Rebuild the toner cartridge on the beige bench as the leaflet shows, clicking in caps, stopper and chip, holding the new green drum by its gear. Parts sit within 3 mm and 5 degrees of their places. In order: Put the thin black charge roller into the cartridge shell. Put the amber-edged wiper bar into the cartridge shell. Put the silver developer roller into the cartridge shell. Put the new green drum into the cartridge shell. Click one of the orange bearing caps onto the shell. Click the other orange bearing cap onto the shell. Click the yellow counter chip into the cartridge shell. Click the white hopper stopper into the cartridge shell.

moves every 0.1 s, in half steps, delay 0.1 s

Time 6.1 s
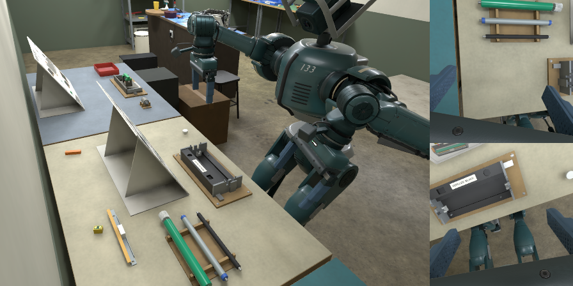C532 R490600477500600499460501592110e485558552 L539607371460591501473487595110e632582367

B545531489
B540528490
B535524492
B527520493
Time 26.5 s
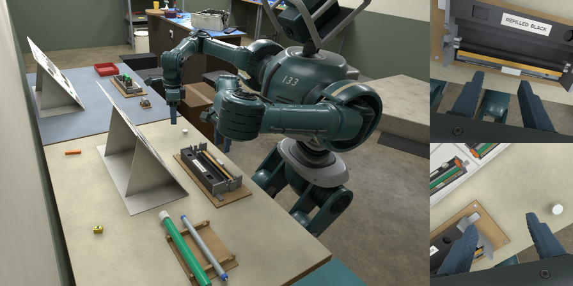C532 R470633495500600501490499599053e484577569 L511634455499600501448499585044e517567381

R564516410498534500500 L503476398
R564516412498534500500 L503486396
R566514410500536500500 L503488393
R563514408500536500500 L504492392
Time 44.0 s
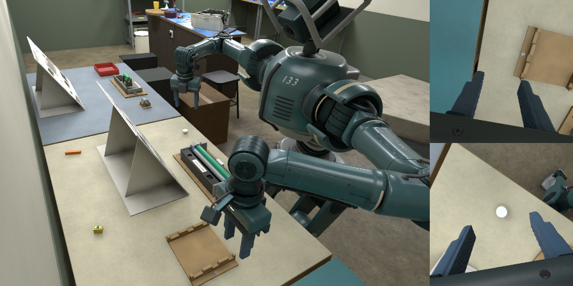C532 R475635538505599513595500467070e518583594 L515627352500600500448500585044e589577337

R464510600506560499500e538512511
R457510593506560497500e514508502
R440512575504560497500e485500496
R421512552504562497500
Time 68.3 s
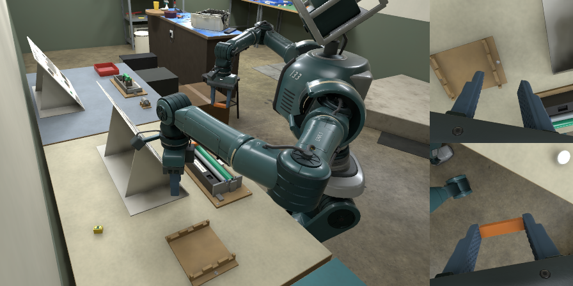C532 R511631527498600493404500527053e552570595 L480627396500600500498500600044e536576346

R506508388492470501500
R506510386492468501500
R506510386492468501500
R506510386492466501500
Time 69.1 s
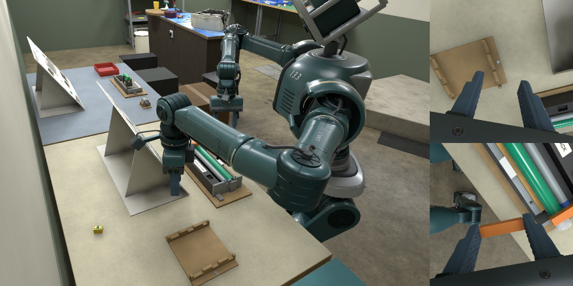C532 R516636476505599484403501477053e521570562 L480627396500600500498500600044e536576346

R508510388492470499500e459512401
R508508390492472499500e468514404
R508508390494474499500e473520401
R506510390494476499500
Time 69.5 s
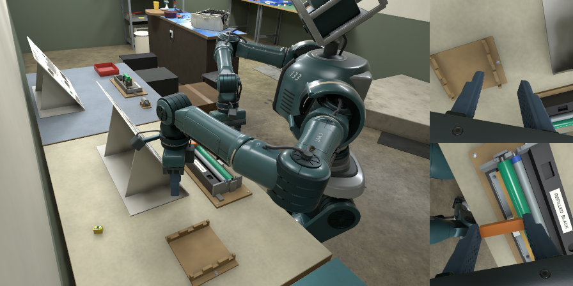C532 R518637455509598481409500459053e513574540 L480627396500600500498500600044e536576346

R505516398496478499500
R505520412496480499500
R503530441496486501500
R501534467498492500500
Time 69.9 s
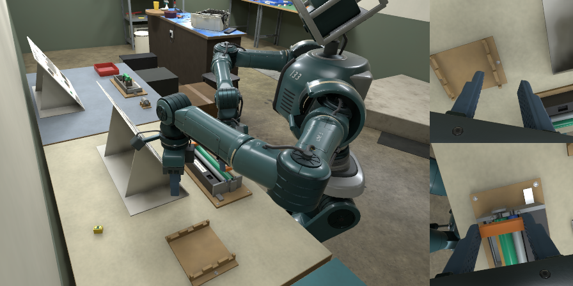C532 R519642436513597480416500446053e512579522 L480627396500600500498500600044e536576346

R498524488
hold
hold
hold
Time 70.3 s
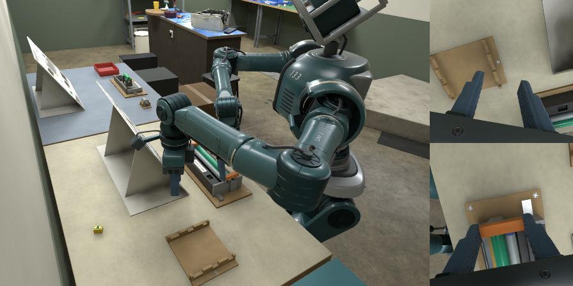C532 R519645435513597480416500445053e512581521 L480627396500600500498500600044e536576346

R500500500
hold
R501502504500502500500
R498504512500504500500
R498508514500504500500
R499512508
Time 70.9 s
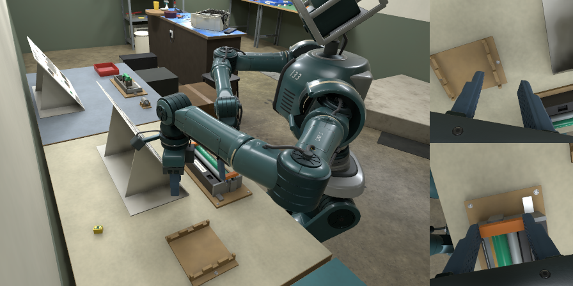C532 R519646437513597480415500447053e512581522 L480627396500600500498500600044e536576346

R500514502
R500514500
R500516500
R500520498
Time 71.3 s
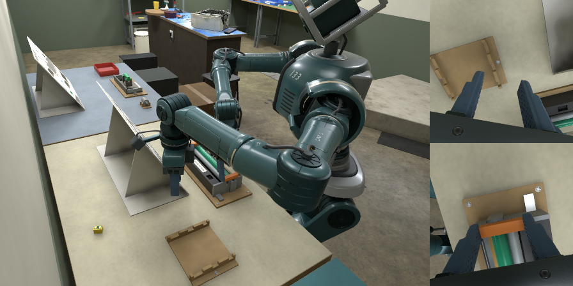C532 R519649437513597480415500447053e512583522 L480627396500600500498500600044e536576346

R500518498
hold
hold
R500506500
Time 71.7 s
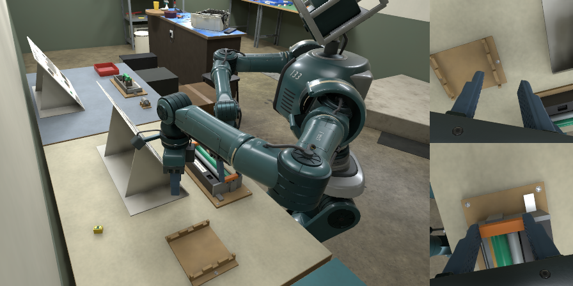C532 R519649437513597479415500447053e512583522 L480627396500600500498500600044e536576346

R500496500
R500494500
hold
hold
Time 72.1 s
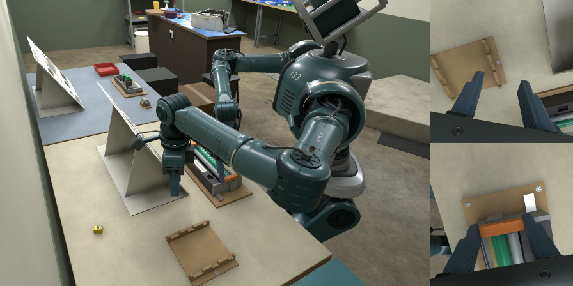C532 R519649437513597480415500447053e512583522 L480627396500600500498500600044e536576346

hold
R500494500500500500510
hold
hold
hold
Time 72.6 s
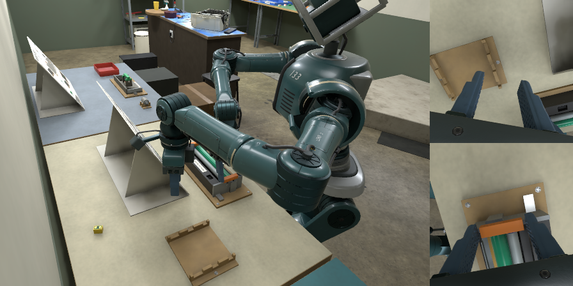C532 R519648437513597479415500447063e512582522 L480627396500600500498500600044e536576346

R500498502 L497502496500498500494
R501476504 L481508481500488500500
R501452510502500502500 L462518463500474500500
R503440532505500503500 L446524449500460500500
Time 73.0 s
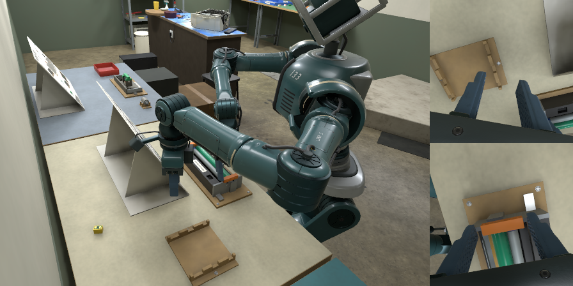C532 R519645437513597480415500447063e512579524 L477628394500600500492500600038e535577346

R508440555507500503500 L439528440500450500500
R511450577507500505500 L436528439500446500500
R513460591509500505500 L436528439500442500500
R512472597511500504500 L435528443500442500500
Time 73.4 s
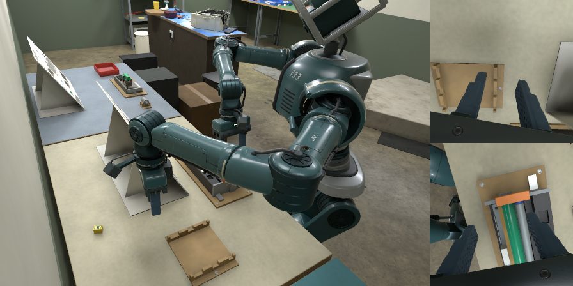C532 R521633451509598484415499447063e513570537 L464634381501600500456500590038e531578349

R512480599511500504500 L434528451500442502500
R515484603511500504500 L432530461500442500500
R515486603511500504500 L428532476500440500500e448504542
R515486603511500504500 L425532501498440500500e437504556
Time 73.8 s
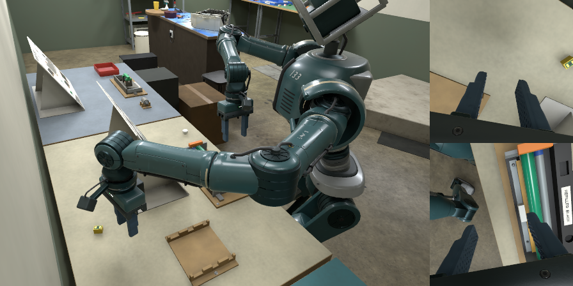C532 R523629472505599491415499448063e518565554 L451640371501600501423500563038e522579355

R515488601511500504500 L427530527498442502500e436506562
R514492593508500503500 L435524554500442502500
R512496581507500503500 L446522571500442500500
R509508563507500503500 L453522578500446500500
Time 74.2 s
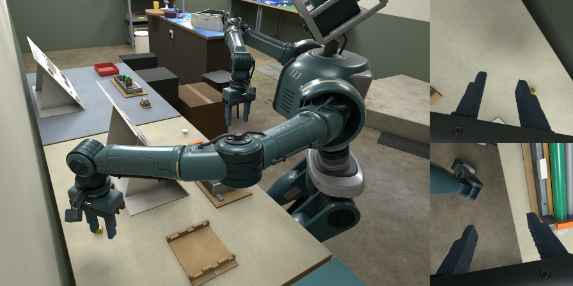C532 R526626492501600497415500448063e527563571 L436646377500600501403500525038e508581369

R507514546 L458524575500452500500
R503512524 L468528557500462500500
R501506506502500500500 L479530539500474500500
L489518520500486502500
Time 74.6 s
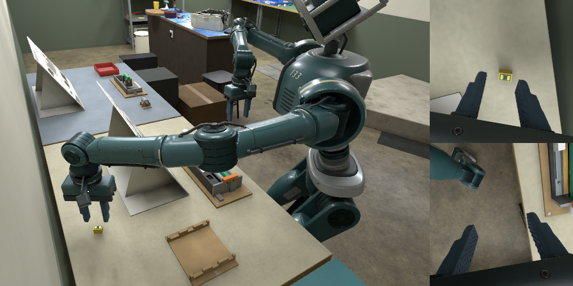C532 R527629500500600499415500448063e530565575 L428652392501600500400501491038e501585382

hold
L500500500
hold
L500504500
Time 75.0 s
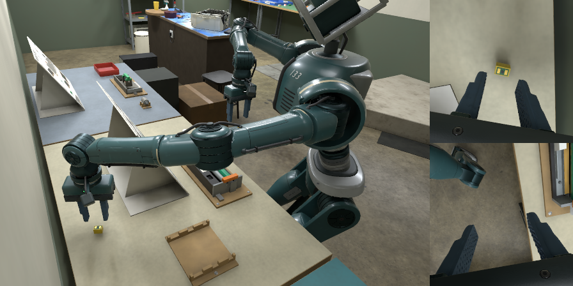C532 R527629500500600500415500448063e530565575 L428653393500600500401500488038e501585382

L498522498
L498540498
L498546498
L498540500
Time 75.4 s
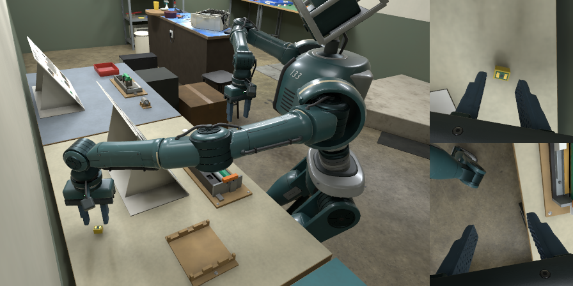C532 R527629500500600500415500448063e530565575 L427659392500600500401500489038e500589384

L500524500
L500508500
hold
L500500500500498500462
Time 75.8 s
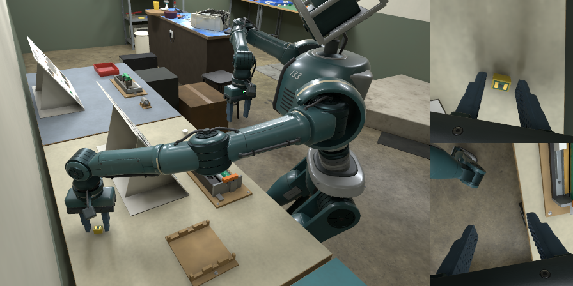C532 R527629500500600500415500448063e530565575 L427663392500600500401500489038e500591385

hold
hold
hold
hold
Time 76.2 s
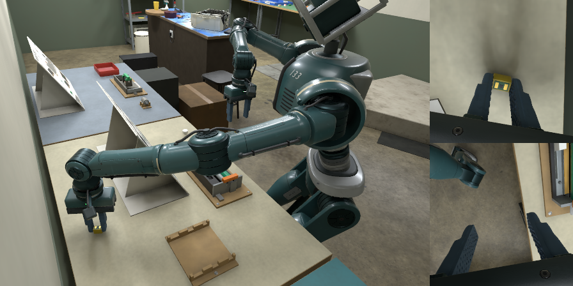C532 R527629500500600500415500448063e530565575 L427663392500600500401500488021e500591385

hold
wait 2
L504472497
L513444492
L539434476
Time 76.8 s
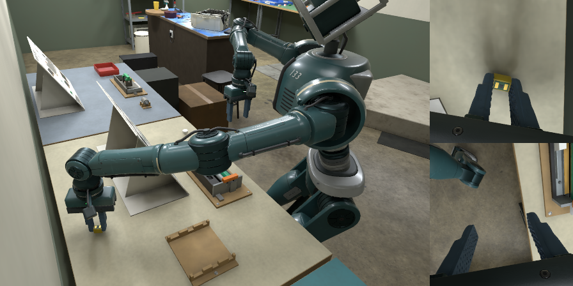C532 R527629500500600500415500448063e530565575 L427659392500600500401500488021e501587381

L567442462
L584458451
L593472448500500498500
L597484447
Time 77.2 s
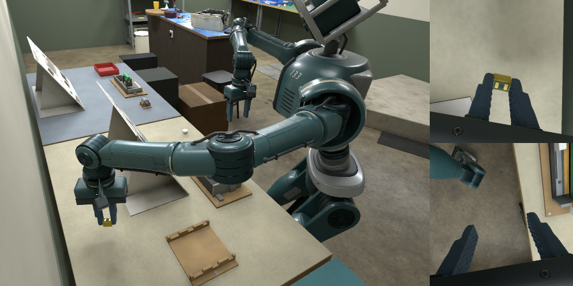C532 R527629500500600500415500448063e530565575 L442648384499600500401499488021e516581361

L602492451
L606494466500502498500
L609492486500506498500
L602490518500518498500
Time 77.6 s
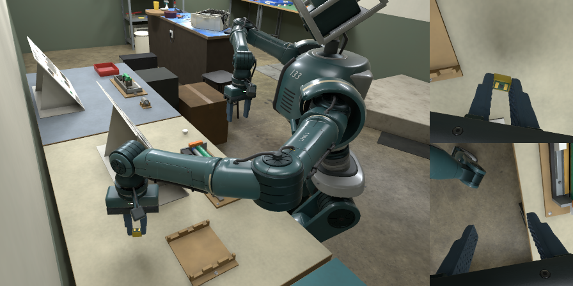C532 R527629500500600500415500448063e530565575 L464646376499600500401499489021e535581346

L590490546500530498500
L572492564500538498500
L557492573500540500500
L545494574502538498500
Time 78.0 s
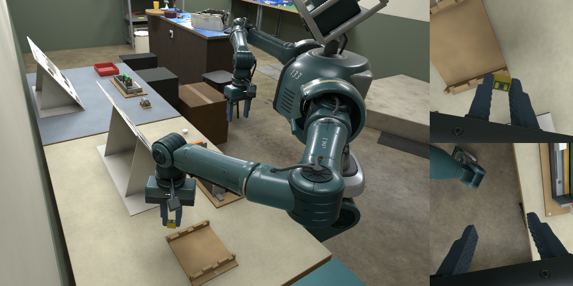C532 R527629500500600500415500448063e530565575 L482644386499600499401499511021e542581343

Re502500500 L537494573502538498500e475490512
L531494574500540500500
L527492575500538500500
L525494575500538498500
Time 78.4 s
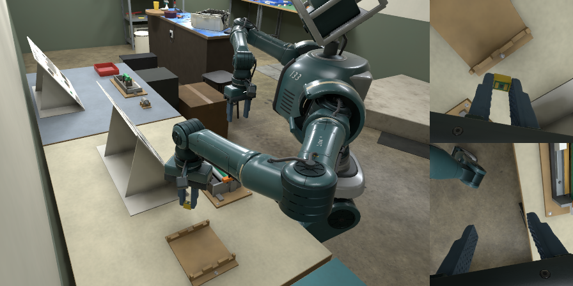C532 R527628500500600500415500448063e530565575 L490642404500600500409500542021e536579346

L525496573500538500500
L527496577502540500500
L527494577502538500500
L528494581500538500500
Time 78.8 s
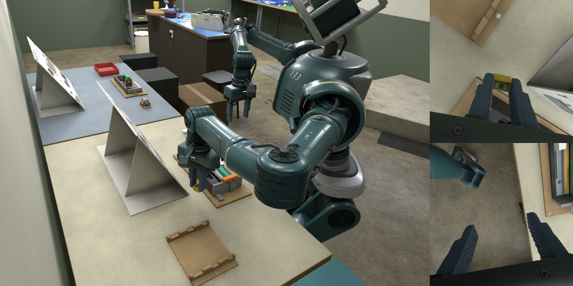C532 R527629500500600500415500448063e530565575 L494641418500600500423500564021e525578352

L529496585500538500500e437484556
R500500502 L528504583500536500500
L525514577502532500500
R500500500 L517530550502520500500
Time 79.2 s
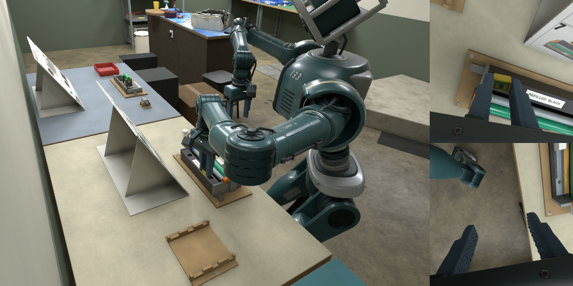C532 R527629500500600500415500448063e530564575 L501642438500600500445500584021e512576365

L507540519
L500530502500502500500
hold
hold
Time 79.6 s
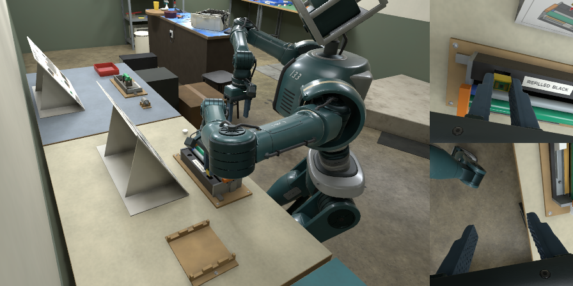C532 R527628500500600500415500448063e530564575 L501648441500600500449500586021e510578368

hold
L502504500
L502506502
L502512502
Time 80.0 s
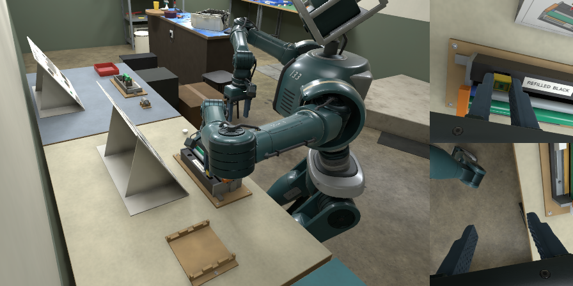C532 R527628500500600500415500448063e530564575 L502649441500600500449500586021e510579368

L500514502
L500514500
L500512500500500498500
L500516500
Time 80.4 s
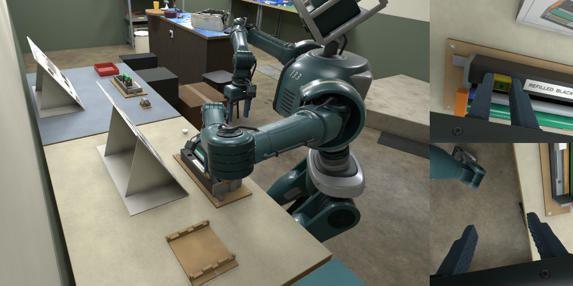C532 R527628500500600500415500448063e530564575 L502651441500600500449500586021e509580368

L500520500
L500518500
L500514500
hold
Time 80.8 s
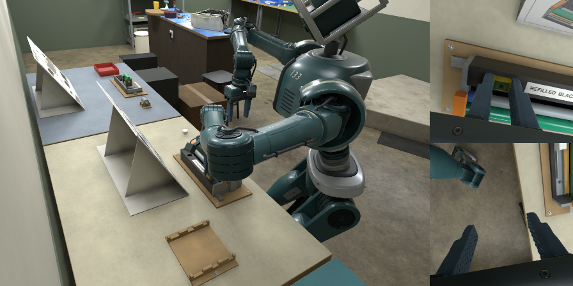C532 R527628500500600500415500448063e530564575 L502652441500600500449501586021e509581368

hold
L500504500
L500498500
L500496500
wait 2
L500498500500500500510
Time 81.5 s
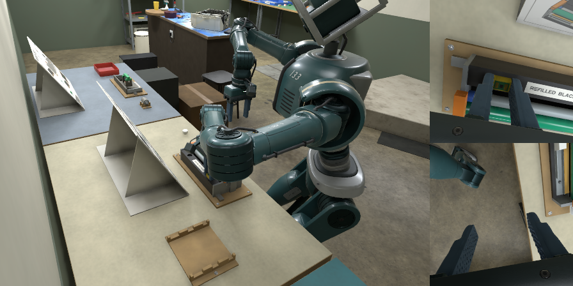C532 R527628500500600500415500448063e530564575 L502652441501600500449501586021e509581368

hold
hold
hold
R489506508500500500477 L500484500
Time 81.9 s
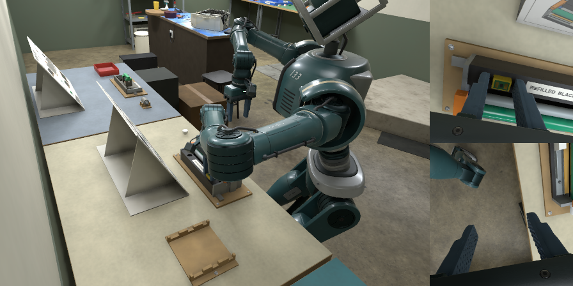C532 R527628500500600500415500448063e530564575 L502652441501600500449501586031e509581368

R469512521 L500456500e504472497
R446520534 L499430490
R429528543 L496414474
R422532548 L492418449500500500500
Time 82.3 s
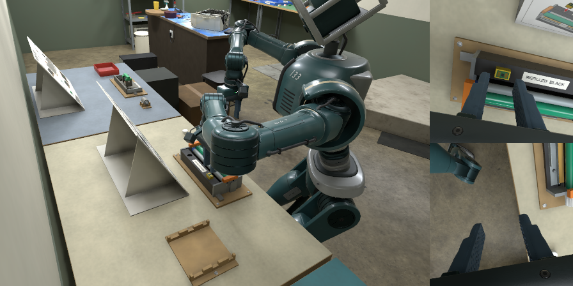C532 R514633508500600500415500448040e533568579 L501636437500600500449500586031e512574365

R416534551 L489432423
R415534553 L484452407
R416534551 L484468407500500500500
R416534551500500500500 L486484417
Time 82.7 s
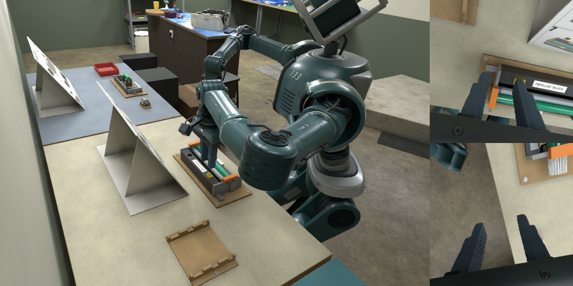C532 R498640517500600500415500448040e535574582 L499627421500600501448500586031e528574351

R416532551 L488502435
R420532548e488512490 L492510461
R425534543 L497508482
R442536535 L499502496
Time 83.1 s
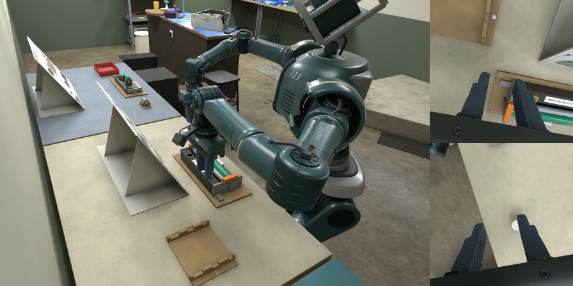C532 R479648528501600499415500448040e532578580 L497628411500600500448500586031e535576346

R459536524
R476528514
R488514504
hold
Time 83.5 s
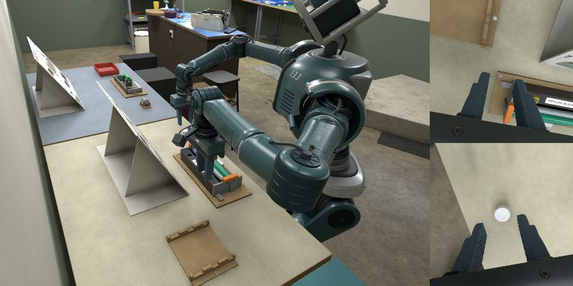C532 R475652531500600499415500448040e531581579 L497627411500600500448500586031e535576346

hold
hold
R500520500
R502542500
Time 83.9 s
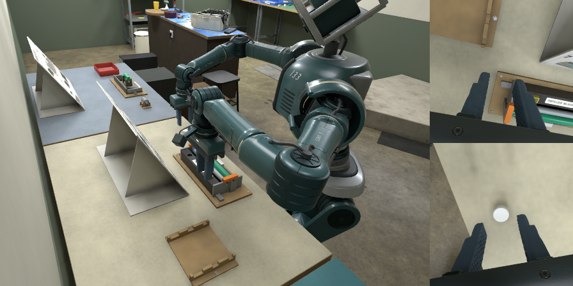C532 R475654531500600500415500448040e531582579 L497627411500600500448500586031e535576346

R502548500
R500538500
R500522500
hold
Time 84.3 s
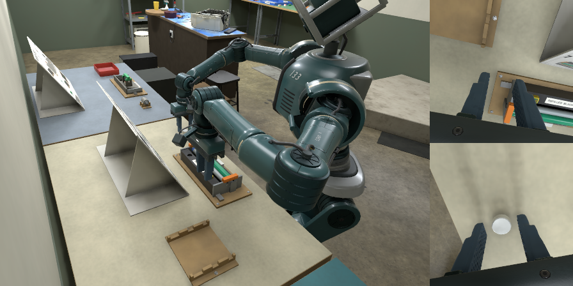C532 R475662531500600499415500448040e530586578 L497627411500600500448500586031e535576346

R500500500502500500500
R500500500502500500460
hold
hold
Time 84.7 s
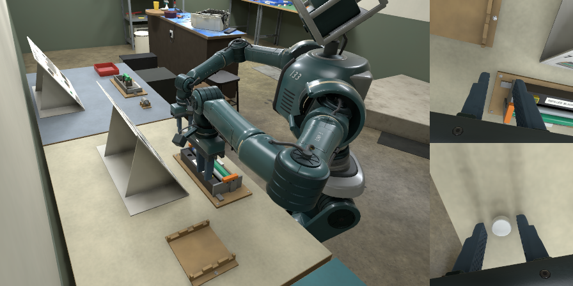C532 R475662531500600500415500448025e530586577 L497627411500600500448500586031e535576346

hold
hold
hold
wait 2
R499474496
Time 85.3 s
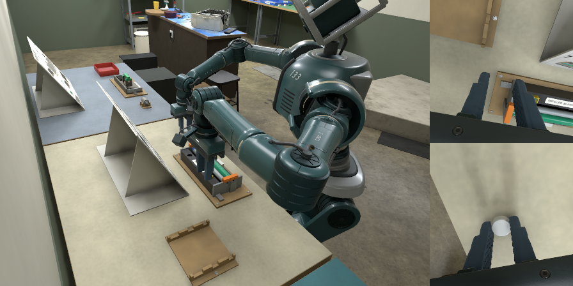C532 R475662531500600500415500448022e530586577 L497627411500600500448500586031e535576346

R501448490
R503434467
R510436442
R510446418
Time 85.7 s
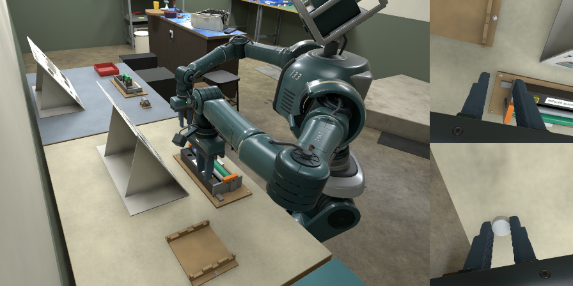C532 R476650524500600500415500448022e528580576 L497627411500600500448500586031e535576346

R512460405
R514472399e463478443
R514478399
R513482397
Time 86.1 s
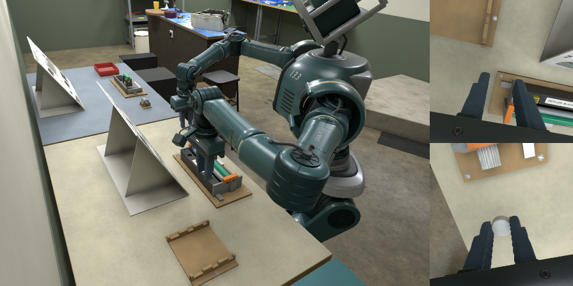C532 R479643503500600501415500448022e521576564 L497627411500600500448500586031e535576346

R513484397498500500500
R513486397
R513488397
R513500407
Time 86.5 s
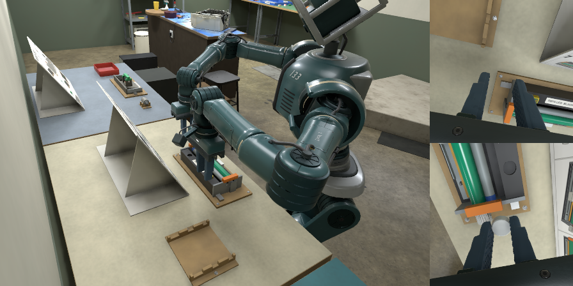C532 R482640481500600500415500448022e515575548 L497627411500600500448500586031e535576346

R509514424
R506532455
R502540484
R500528500
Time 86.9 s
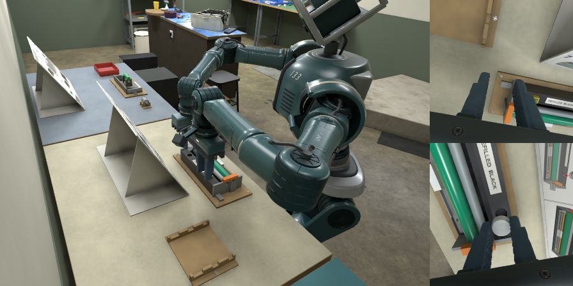C532 R484645470500600500415500448022e513578539 L497628411500600500448500586031e535576346

R500512502
hold
R500500500
hold
R500502500
R500506500
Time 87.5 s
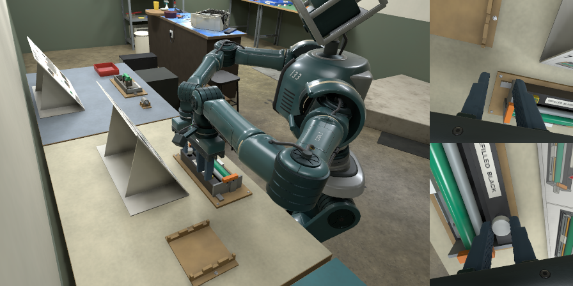C532 R484647471500600500415500448022e513579539 L497627411500600500448500586031e535576346

R500512500
R500514500
R500514500
R500514500
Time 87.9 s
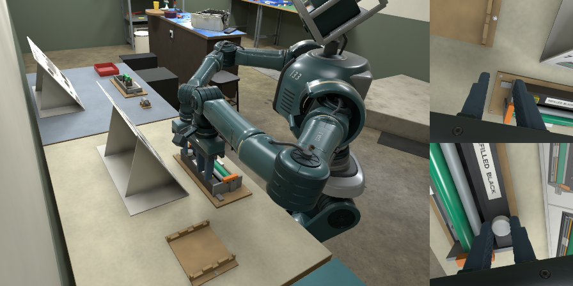C532 R484649471500600500415500448022e513580539 L497627411500600500448500586031e535576346

R500520500
R500524500
R500524500
hold
